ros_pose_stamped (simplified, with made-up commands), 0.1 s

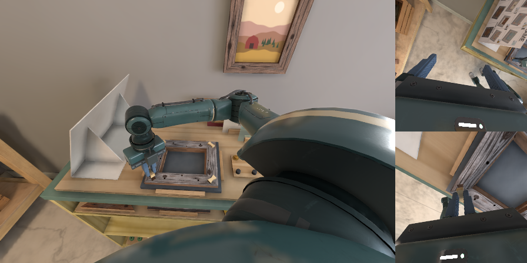R 409 -149 79, -1 8 -100, -5 -100 -8, 12. L 596 253 415, 29 -19 -94, -56 -83 -1, 110. Base. Head -45 42. Camera 88 -59 522, 52 -53 -67, -71 -71 0
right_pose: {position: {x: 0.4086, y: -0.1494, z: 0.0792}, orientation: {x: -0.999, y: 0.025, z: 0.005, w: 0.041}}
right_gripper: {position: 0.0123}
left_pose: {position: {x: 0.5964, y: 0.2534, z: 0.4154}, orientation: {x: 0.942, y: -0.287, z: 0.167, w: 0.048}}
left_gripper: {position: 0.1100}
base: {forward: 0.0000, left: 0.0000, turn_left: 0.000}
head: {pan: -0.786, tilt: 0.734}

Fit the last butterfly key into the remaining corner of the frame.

right_pose: {position: {x: 0.4094, y: -0.1482, z: 0.0791}, orientation: {x: -0.999, y: 0.024, z: 0.004, w: 0.042}}
right_gripper: {position: 0.0000}
left_pose: {position: {x: 0.5963, y: 0.2533, z: 0.4155}, orientation: {x: 0.942, y: -0.287, z: 0.167, w: 0.048}}
base: {forward: 0.0001, left: 0.0002, turn_left: 0.000}
head: {pan: -0.784, tilt: 0.734}
